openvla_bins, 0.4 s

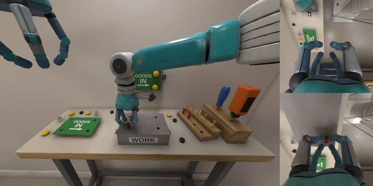R -46 111 363, -2 91 41, -71 28 -64, 23, tips 0 -18 122, 18 0 123, 0 18 123, -18 0 123. L -189 -63 181, 1 90 43, 70 30 -65, 30, tips 0 22 123, 22 0 123, 0 -22 123, -22 0 123. Base. Head 0 25. Camera 348, 0 -91 -42

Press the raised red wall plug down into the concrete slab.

128 123 125 128 128 128 20 128 134 129 122 128 129 128 122 129 135 128 128 128 128 128 128 128 128 60 128 128 128 128 128 128 128 128 128 128 128 128 128 128 128 128 128
